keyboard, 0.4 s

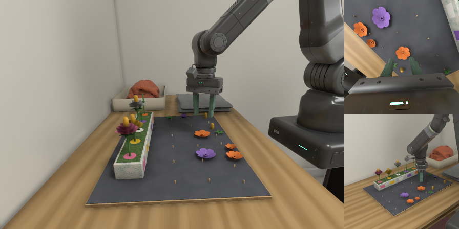R 103 205 608, -1 100 0, -87 0 50, 43. Camera 309, -1 33 95, 100 3 0

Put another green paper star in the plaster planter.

> d52 f33 w26 q16
